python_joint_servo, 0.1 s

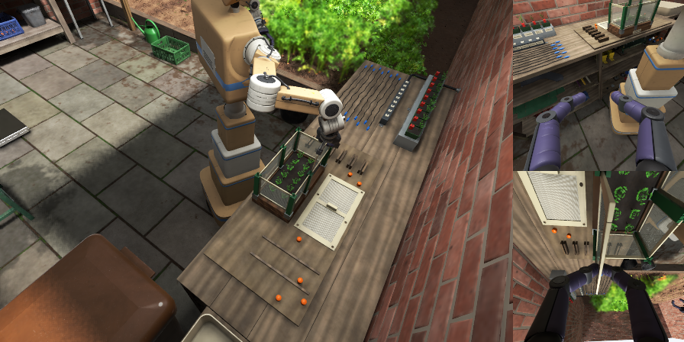R joints 68 127 -78 106 -61 34 -41, 175 -575 310, 41 30 -86, -52 85 4, 0, tips 0 -5 144, 0 8 146. L joints 78 65 -100 71 -55 60 105, 369 339 239, 1 -86 -51, -100 -1 0, 38, tips 0 28 146, 0 -27 146. Torso joints 648. Base. Camera -433 -1109 1073, 29 54 -79, 90 -43 4
right.servo_j([1.194, 2.208, -1.355, 1.848, -1.056, 0.598, -0.719])
right.gripper.move(0.000)
right.move_thumb(0.000, -0.005, 0.144)
right.move_index(0.000, 0.008, 0.146)
left.servo_j([1.355, 1.135, -1.753, 1.241, -0.953, 1.050, 1.834])
left.gripper.move(0.038)
left.move_thumb(0.000, 0.028, 0.146)
left.move_index(0.000, -0.027, 0.146)
torso.move(0.648)
base.move(0.000, 0.000, 0.000)

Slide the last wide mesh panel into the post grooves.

right.servo_j([1.235, 2.178, -1.500, 1.835, -0.967, 0.541, -0.741])
right.move_thumb(0.000, 0.028, 0.120)
right.move_index(0.000, -0.041, 0.100)
left.gripper.move(0.039)
left.move_index(0.000, -0.028, 0.147)
